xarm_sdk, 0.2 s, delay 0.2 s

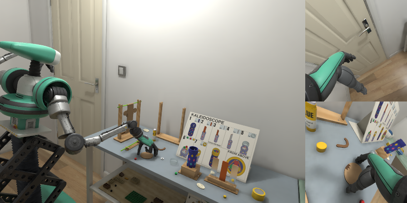R 402 -622 14, 0 -1 -100, 58 -81 1, 90, tips 15 -6 125, 24 100 125, 6 100 125, -10 40 66, -21 39 59. L 381 461 380, 0 0 -100, -100 0 0, 96, tips 15 12 123, 21 -106 124, 4 -106 125, -13 -107 122, -28 -104 102. Base. Camera -541 -1252 677, 80 53 -27, 57 -82 8
right.set_servo_cartesian([402.4, -622.3, 13.8, 179.4, 0.6, 35.7])
right.set_gripper_position(800)
right.move_thumb(15.1, -5.8, 124.6)
right.move_index(23.8, 99.6, 125.4)
right.move_middle(5.9, 99.5, 124.9)
right.move_ring(-9.6, 40.3, 65.5)
right.move_little(-21.3, 39.5, 59.4)
left.set_servo_cartesian([380.5, 461.4, 379.7, 180.0, 0.0, -90.0])
left.set_gripper_position(850)
left.move_thumb(15.0, 12.0, 123.1)
left.move_index(21.1, -105.7, 124.2)
left.move_middle(4.0, -106.2, 125.3)
left.move_ring(-12.6, -106.9, 121.5)
left.move_little(-28.2, -104.4, 102.2)
base.move(0.0, 0.0, 0.0)

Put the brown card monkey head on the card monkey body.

right.set_servo_cartesian([402.5, -622.4, 13.7, 179.4, 0.6, 35.7])
right.set_gripper_position(784)
right.move_thumb(15.2, -3.8, 124.6)
right.move_index(23.8, 97.1, 125.4)
right.move_middle(6.7, 97.5, 125.7)
right.move_ring(-9.6, 40.1, 64.7)
right.move_little(-20.9, 39.6, 58.8)
left.set_servo_cartesian([380.6, 461.6, 379.6, 180.0, 0.0, -90.0])
base.move(0.0, -0.1, 0.0)
